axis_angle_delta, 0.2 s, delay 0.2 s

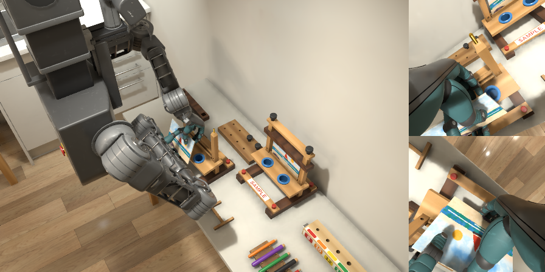R 333 29 181, 94 4 -34, -34 -3 -94, 96, tips 15 -17 120, 21 110 122, 4 108 124, -13 109 121. L 351 -24 227, -33 -2 -95, -94 -6 33, 26, tips 15 -26 124, 24 -67 125, 6 -67 125, -10 -41 66. Base. Camera -114 -946 1366, 34 59 -73, 85 -53 -3

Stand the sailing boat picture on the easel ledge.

right position: 0.0 0.0 0.0; thumb: -0.2 0.6 0.2; index: 0.0 -0.8 0.2; middle: 0.0 -0.4 0.1; ring: 0.0 -0.3 0.1
left position: 0.0 0.0 0.0; gripper: 1.6; thumb: 0.0 -0.5 0.0; index: 0.0 0.4 0.0; middle: 0.0 0.4 0.0; ring: 0.0 0.0 0.0
base: 0.0 0.0 0.0
